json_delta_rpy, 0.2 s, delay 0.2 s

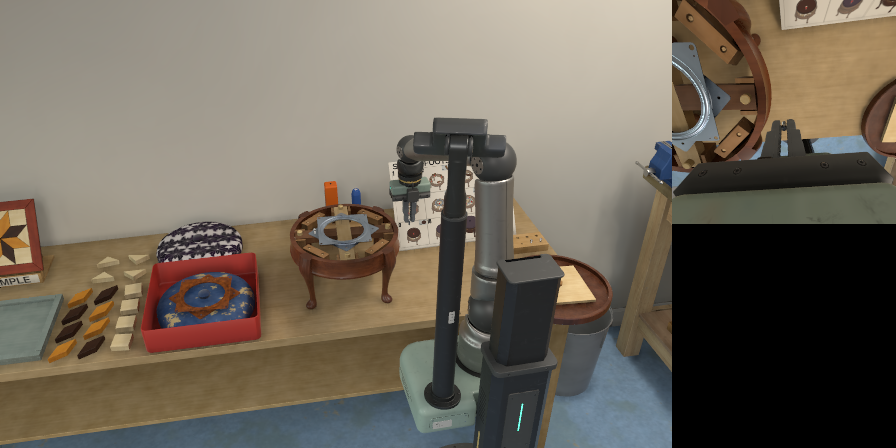R 436 104 242, 0 0 -100, -2 -100 0, 8. Base. Camera -1092 526 1224, 84 -11 -53, -16 -99 -5

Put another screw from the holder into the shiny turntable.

{"arm": {"position": {"x": -9.5, "y": 45.9, "z": 5.1}, "grip": 0.00}}
